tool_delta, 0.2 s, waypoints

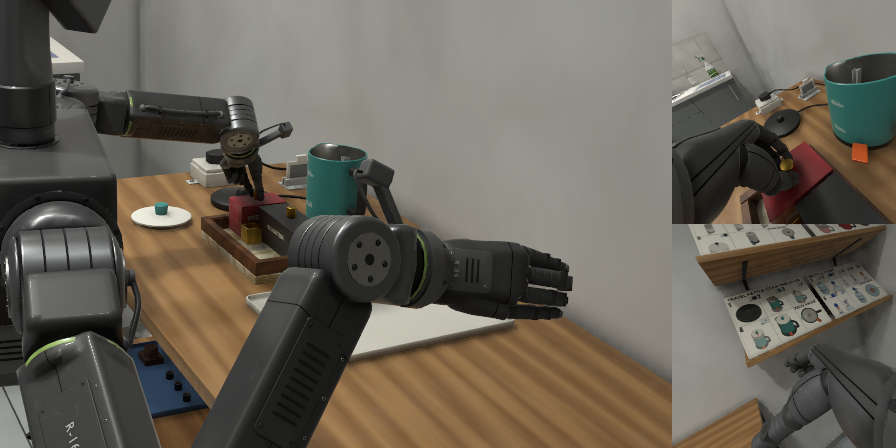R 172 375 939, 33 45 83, 94 -13 -31, 81, tips 13 -10 103, 18 89 104, 3 90 105, -11 90 102, -24 88 86. L -108 631 1911, 30 94 15, 33 5 -94, 11, tips 13 -28 105, 18 -53 104, 2 -50 103, -8 -34 55, -18 -33 50. Base. Camera 724, 2 34 94, 100 -5 0

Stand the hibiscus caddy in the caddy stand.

R500500500500500500500 L500500501500500500489t500494498i500504499m501503499r500500500l501500500 B500500500
